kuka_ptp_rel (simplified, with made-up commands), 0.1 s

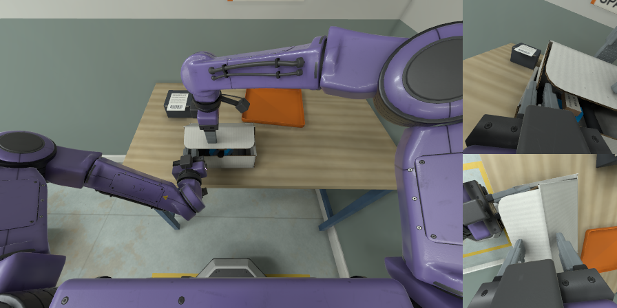R joints 129 -1 57 82 -30 -78 -3, 511 57 184, 17 0 -99, 99 0 17, 60. L joints 94 36 51 129 -147 -122 172, 509 135 102, 99 10 -13, 12 -98 14, 15. Torso joints 695. Base. Head 0 54. Camera 123 0 600, 58 0 -81, 0 -100 0

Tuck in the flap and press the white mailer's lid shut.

R: PTP_REL {A1 -0.06, A2 -0.01, A3 -0.02, A4 -0.04, A5 -0.02, A6 0.01, A7 -0.03}
R: GRIP(59.8)
L: PTP_REL {A1 -0.44, A2 1.65, A3 -0.39, A4 1.85, A5 -0.78, A6 -0.96, A7 -0.43}
L: GRIP(15.1)
